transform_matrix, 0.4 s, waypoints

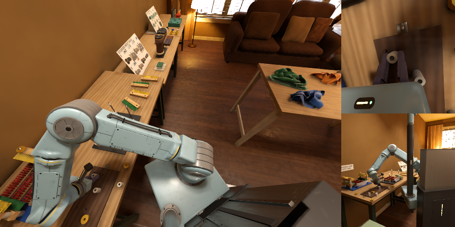R 243 439 830, 43 -34 -84, -63 -78 -1, 19. Camera 4 150 1465, 52 -28 -81, -47 -88 0
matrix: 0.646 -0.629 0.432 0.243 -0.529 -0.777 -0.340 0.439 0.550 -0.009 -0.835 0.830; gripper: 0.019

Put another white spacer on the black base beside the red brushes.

matrix: 0.646 -0.629 0.432 0.243 -0.530 -0.777 -0.340 0.439 0.550 -0.009 -0.835 0.834; gripper: 0.000
